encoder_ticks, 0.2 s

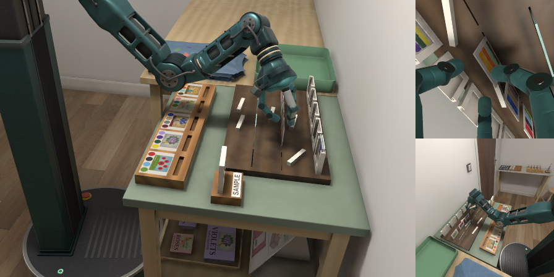R joints 15 40 94 -30 -91 -133, 613 -197 101, 28 -5 -96, -33 93 -14, 44, tips 0 -37 152, 15 9 152, -32 18 152. Torso joints 561. Base. Camera 376 -1119 649, 4 83 -56, 100 -2 3
2220,2504,3113,1705,1008,535,44,0,-37,152,15,9,152,-32,18,152,561,0,0,2048

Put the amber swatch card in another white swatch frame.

2221,2486,3099,1706,1035,550,45,0,-36,152,15,9,152,-33,19,152,561,0,0,2048
